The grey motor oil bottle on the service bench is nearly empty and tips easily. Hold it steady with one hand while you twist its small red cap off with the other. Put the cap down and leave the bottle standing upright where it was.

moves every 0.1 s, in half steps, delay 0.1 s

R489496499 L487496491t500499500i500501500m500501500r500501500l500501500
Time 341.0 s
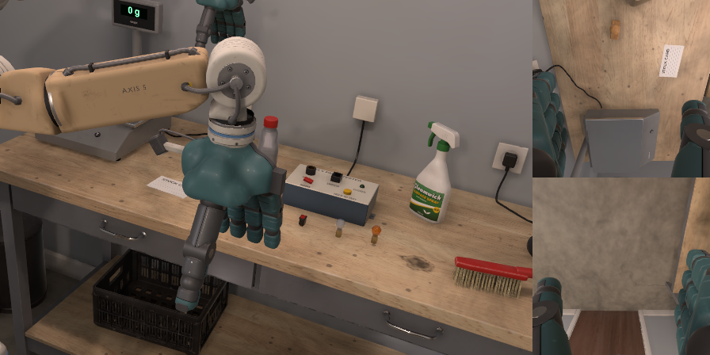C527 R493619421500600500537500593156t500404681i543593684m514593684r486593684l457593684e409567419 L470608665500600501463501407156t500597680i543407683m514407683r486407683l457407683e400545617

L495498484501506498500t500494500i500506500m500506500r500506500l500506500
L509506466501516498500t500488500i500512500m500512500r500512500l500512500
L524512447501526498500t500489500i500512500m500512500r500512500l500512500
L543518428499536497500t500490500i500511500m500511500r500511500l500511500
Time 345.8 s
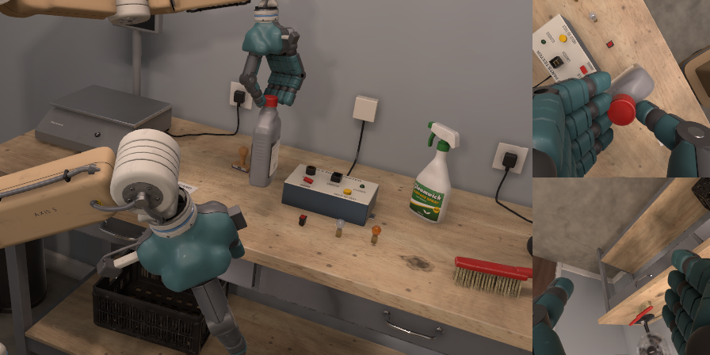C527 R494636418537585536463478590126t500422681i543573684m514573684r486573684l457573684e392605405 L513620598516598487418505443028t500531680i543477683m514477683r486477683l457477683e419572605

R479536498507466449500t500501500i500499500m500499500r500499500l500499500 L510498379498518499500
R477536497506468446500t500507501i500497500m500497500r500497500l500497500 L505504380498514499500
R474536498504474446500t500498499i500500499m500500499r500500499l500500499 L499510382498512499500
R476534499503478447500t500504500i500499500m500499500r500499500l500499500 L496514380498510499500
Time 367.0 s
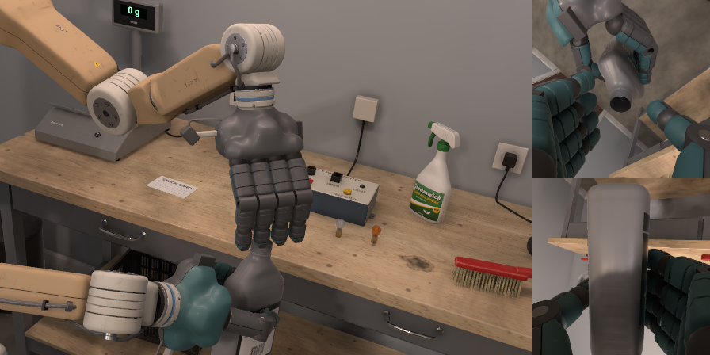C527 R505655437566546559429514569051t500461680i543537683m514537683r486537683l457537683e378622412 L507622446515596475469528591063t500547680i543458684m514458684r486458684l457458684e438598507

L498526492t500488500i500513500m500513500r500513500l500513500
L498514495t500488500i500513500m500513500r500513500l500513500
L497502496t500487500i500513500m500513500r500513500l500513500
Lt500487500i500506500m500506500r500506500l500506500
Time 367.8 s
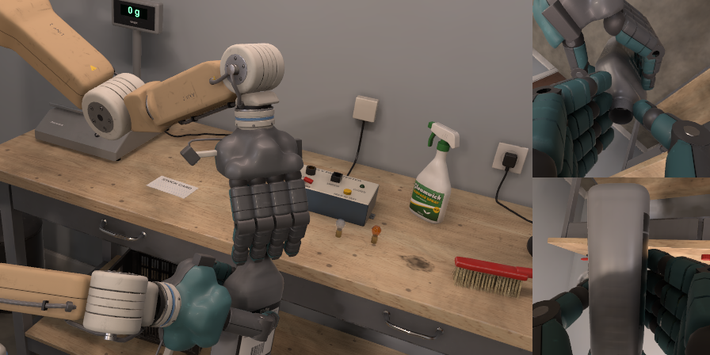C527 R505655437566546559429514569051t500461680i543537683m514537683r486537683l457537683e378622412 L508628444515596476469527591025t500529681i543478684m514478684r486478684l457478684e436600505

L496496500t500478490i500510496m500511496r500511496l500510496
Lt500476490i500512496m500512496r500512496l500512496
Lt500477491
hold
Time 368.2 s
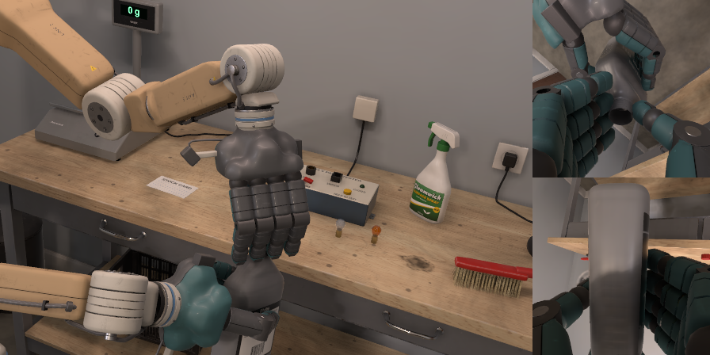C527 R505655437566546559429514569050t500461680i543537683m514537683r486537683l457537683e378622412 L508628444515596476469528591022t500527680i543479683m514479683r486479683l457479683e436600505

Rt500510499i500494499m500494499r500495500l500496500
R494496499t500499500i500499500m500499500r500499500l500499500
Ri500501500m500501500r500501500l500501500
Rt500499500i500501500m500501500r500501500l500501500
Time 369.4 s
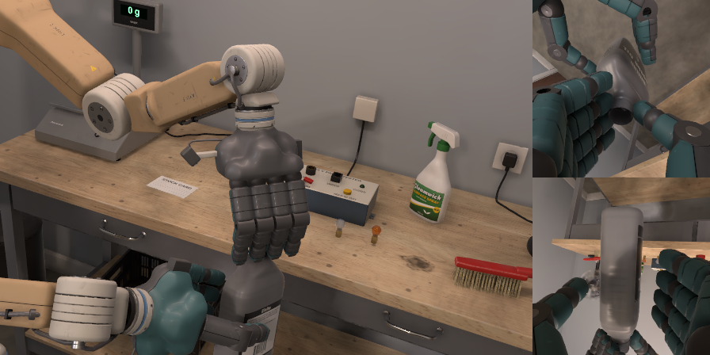C527 R495652427566547559429514569093t500440680i543559683m514559683r486559683l457559683e371627409 L508628445515596476470527591023t500528680i543479684m514479684r486479684l457479684e436600505

R440482443 L521490550515542490500t500482494i500509497l500509497
R454486458 L533488579520560488500t500480493i500510497m500510497r500510497l500510497
R471490478 L539486602523564487500t500478491i500511496m500511496r500512496l500511496
R488494493 L538486613519554490500t500476491i500512496m500512496
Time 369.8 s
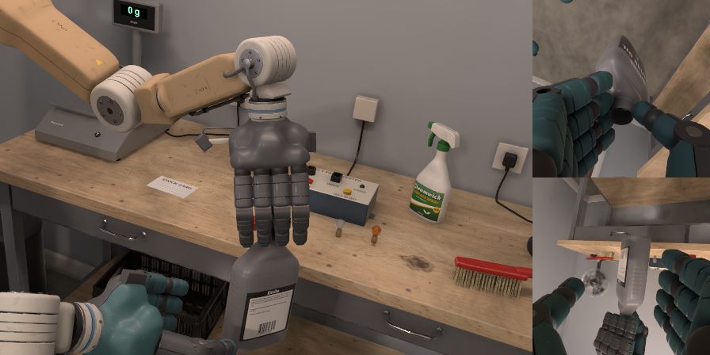C527 R484650415566546559429514569099t500436680i543561683m514561683r486561683l457561683e360631400 L514627457515597483507516599023t500528680i543479684m514479684r486479684l457479684e439597510

L532488619515540492500
L525492620512524495500t500477491
L517494618508508498500
L510494618504492497500
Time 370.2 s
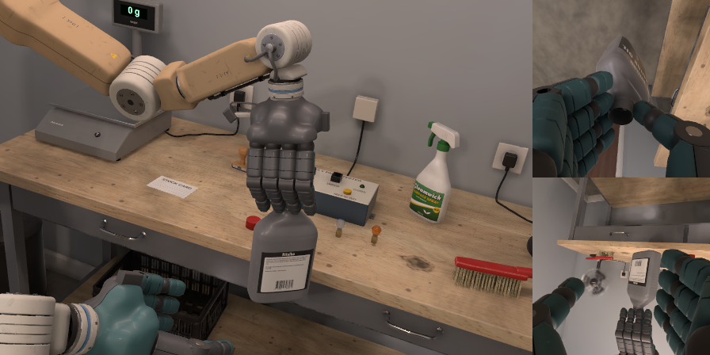C527 R483649415566546559429514569099t500436680i543561683m514561683r486561683l457561683e359632399 L521626483516598490533505594023t500528679i543479684m514479684r486479684l457479684e443596524

L503498619501478498500
L495500620500468500500
L492496618497464501500
L490494617497460501500
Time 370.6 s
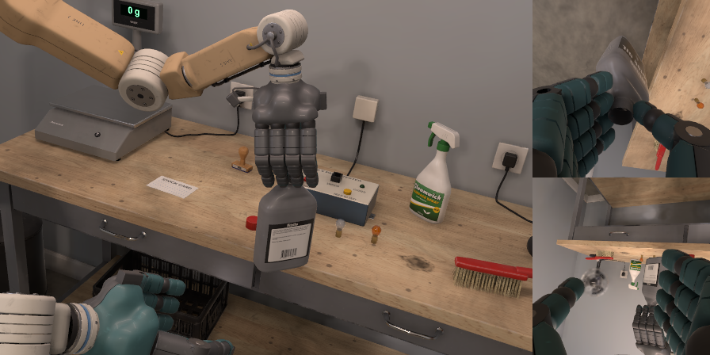C527 R483649415566546559429514568099t500436680i543561683m514561683r486561683l457561683e359632399 L522626510518598493516505599023t500528679i543479684m514479684r486479684l457479684e442599544

R496496498 L490490617498460499500
L490486617500464500500
L493482616502468501500
L496478615502470501500
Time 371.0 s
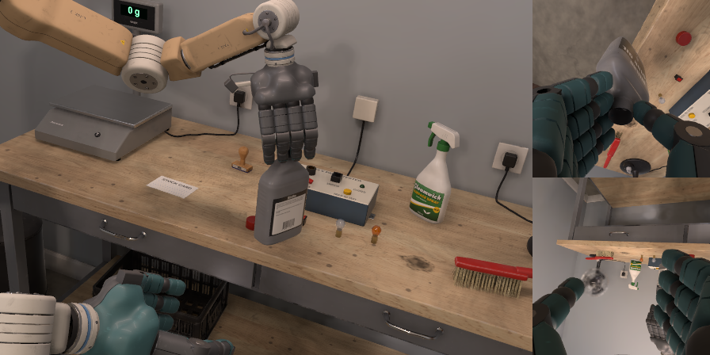C527 R483649415566546559429514568099t500436680i543561683m514561683r486561683l457561683e359631399 L521625537520598496487506599023t500528679i543479684m514479684r486479684l457479684e438597566

L496476615502472501500
L494472614502474501500
L491472615503474499500
L488474616503474499500
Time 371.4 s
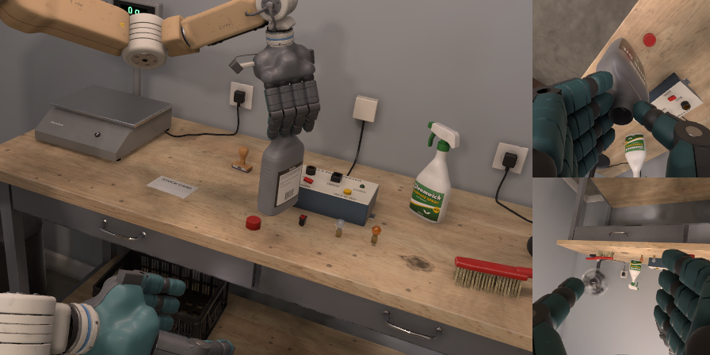C527 R483649415566546559429514568099t500436680i543561683m514561683r486561683l457561683e359631399 L521620563520598501466506594023t500528679i543479684m514479684r486479684l457479684e434589582

L482478615502472501500
L476482614502468501500
L472488612503464499500
L467496614503460499500
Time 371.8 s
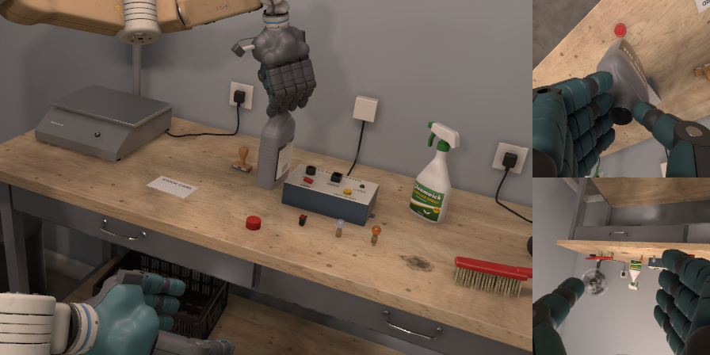C527 R483649415566546559429514568099t500436680i543561683m514561683r486561683l457561683e359631399 L518617589518598506445505584023t500528679i543479684m514479684r486479684l457479684e427580595

L466510611502458501500
L472526608503458499500
L484546595501462498500
L499564579501468498500
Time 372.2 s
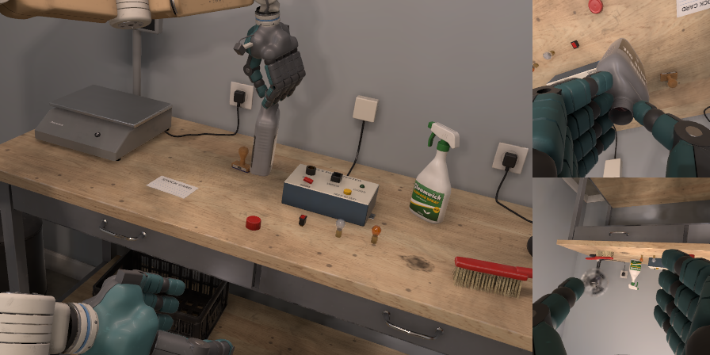C527 R483649415566546559429514569099t500436680i543561683m514561683r486561683l457561683e360631399 L512622614515598512422504562023t500528679i543479684m514479684r486479684l457479684e420574604

L508572554502478496500
L507568524504490497500
L502556508503498499500
L497542496
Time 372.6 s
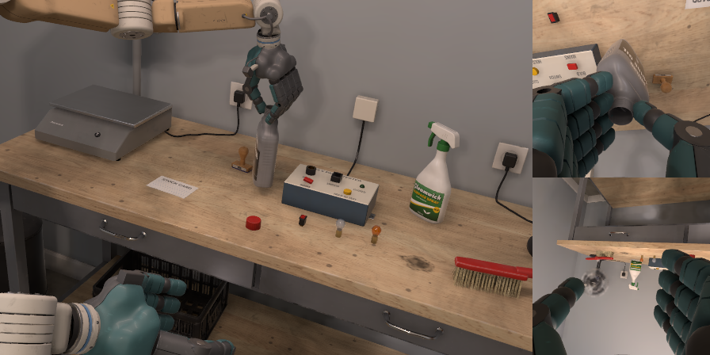C527 R484649415566546559429514569099t500436680i543561683m514561683r486561683l457561683e360631399 L514639626514598514414505550023t500528679i543479684m514479684r486479684l457479684e421579601

L496528495
L493518496
L495506497501500498500
hold
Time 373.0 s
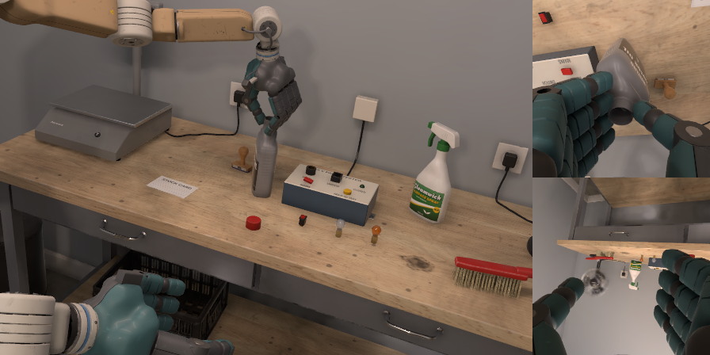C527 R483649415566546559429514569099t500436680i543561683m514561683r486561683l457561683e359631399 L514645626514598515414505551023t500528679i543479684m514479684r486479684l457479684e422583599

hold
hold
hold
hold
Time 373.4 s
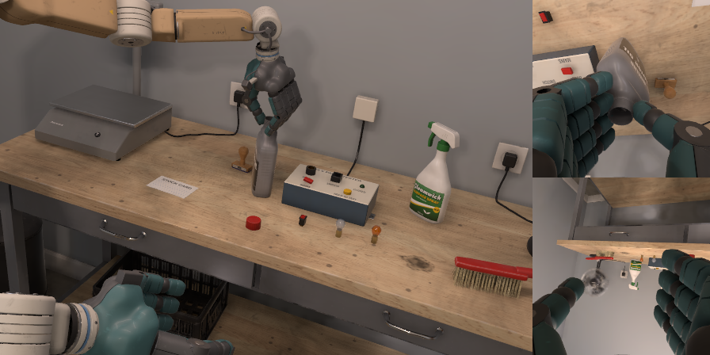C527 R483649415566546559429514569099t500436680i543561683m514561683r486561683l457561683e360631399 L514645626514598515414505551023t500528679i543479684m514479684r486479684l457479684e422583599

R497496496
hold
hold
hold
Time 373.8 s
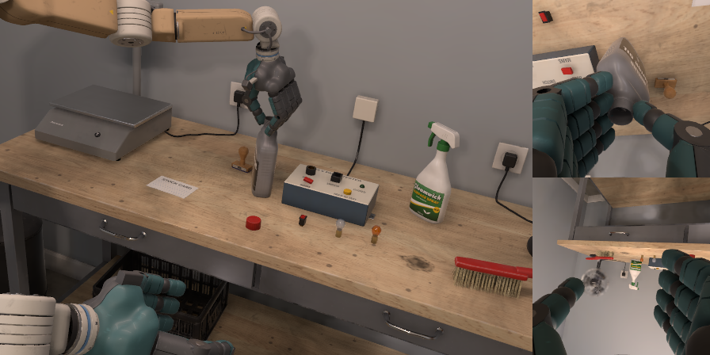C527 R483649415566546559429514569099t500436680i543561683m514561683r486561683l457561683e360631398 L514645626514598515414505551023t500528679i543479684m514479684r486479684l457479684e422583599

L494502494t500489497i500506498m500506498r500506498l500506498
L494504494t500501500i500501500m500500501r500501500l500501500
Li500499500m500499500r500499500l500499500
Lt500501500i500498500m500498500r500498500l500498500
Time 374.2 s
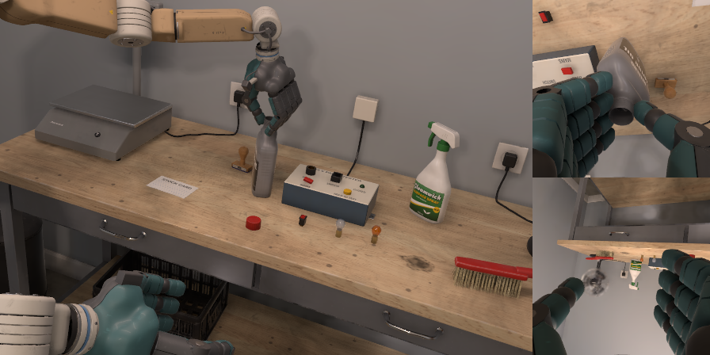C527 R483649415566546559429514569099t500436680i543561683m514561683r486561683l457561683e360631398 L514645626515598515414505551025t500530680i543479684m514479684r486479684l457479684e422583599

Lt500501500i500497500m500497500r500497500l500497500
L495498497t500502500i500497500m500497500r500497500l500497500
R496496498 L493484496t500509501i500489500m500489500r500489500l500489500
L491466495t500517500i500485499m500485499r500483499l500485499
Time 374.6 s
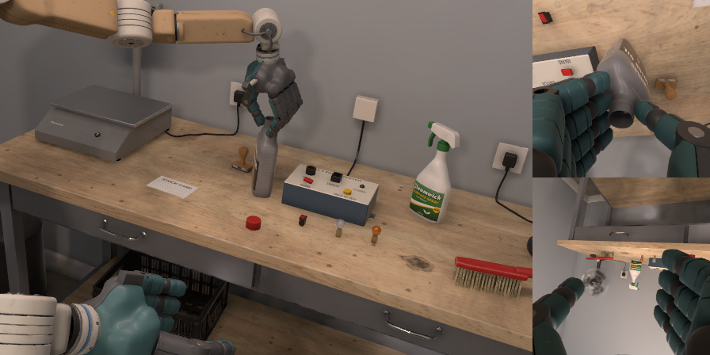C527 R484649415566546559429514569099t500436680i543561683m514561683r486561683l457561683e360631398 L514646625514598515414505551031t500532680i543475684m514475684r486475684l457475684e422584598

L488444493t500521500i500482499m500482499r500481499l500482499
L483428489498500499500t500518500i500485500m500485500r500485500l500485500
L469420481t500510500
L454424476t500503500
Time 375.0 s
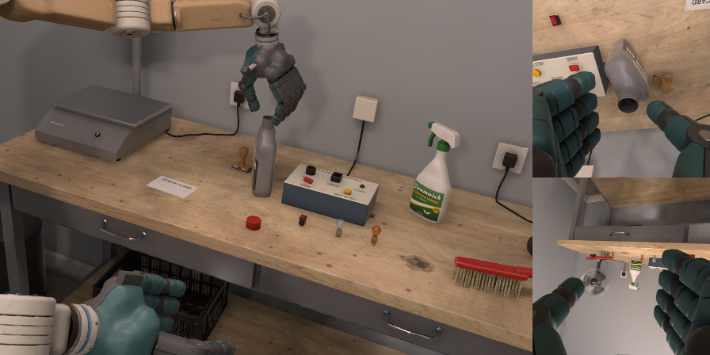C527 R483649415566546559429514568099t500436680i543561683m514561683r486561683l457561683e360631398 L512634623515598514414506551068t500550680i543456683m514456683r486456683l457456683e420579602

L434440470t500499500
L419460464t500499500
L426476468499500502500
L445484475
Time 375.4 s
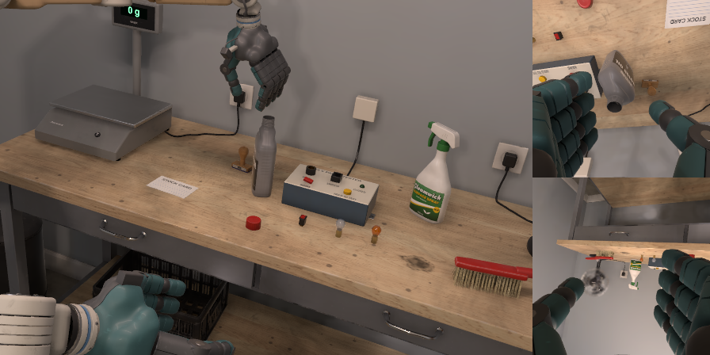C527 R483649415566546559428514568099t500436680i543561683m514561683r486561683l457561683e360631398 L499623616515598515414506551072t500551680i543453684m514453684r486453684l457453684e407566614

L471490487
L488494496
hold
L495496502499500502500
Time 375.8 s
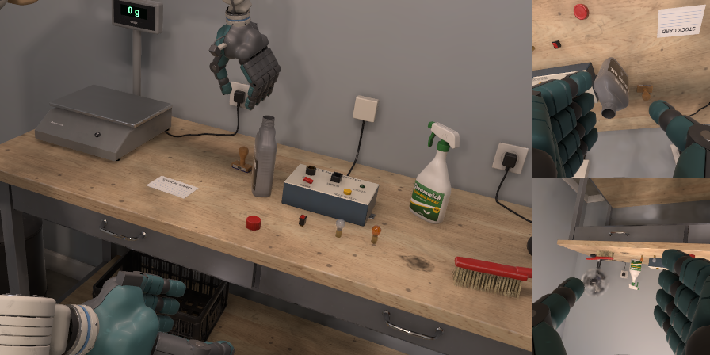C527 R484649415566546559429514569099t500436680i543561683m514561683r486561683l457561683e360631398 L495622614515598515414505551072t500551680i543453684m514453684r486453684l457453684e402557617

hold
hold
hold
hold
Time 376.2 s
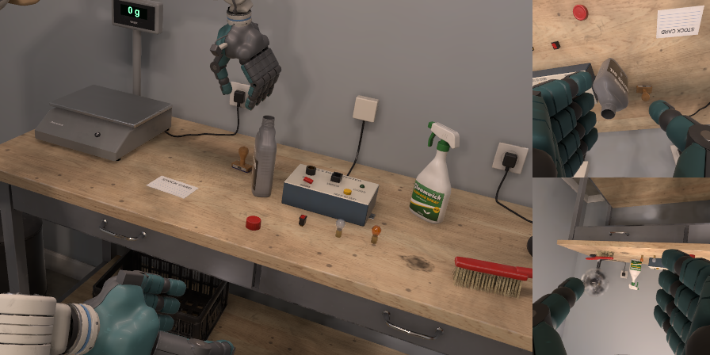C527 R483649415566546559429514569099t500436680i543561683m514561683r486561683l457561683e360631398 L495622614514598514414505551072t500551680i543453684m514453684r486453684l457453684e402557617

hold
hold
hold
hold
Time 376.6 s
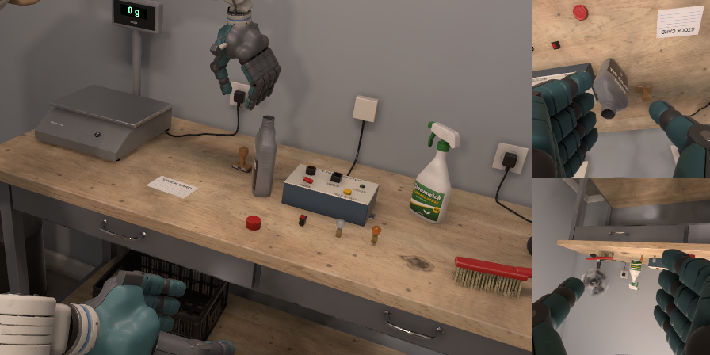C527 R484649415566546559429514569099t500436680i543561683m514561683r486561683l457561683e360631398 L495622614514598514414505551072t500551680i543453684m514453684r486453684l457453684e402558617

hold
hold
hold
hold
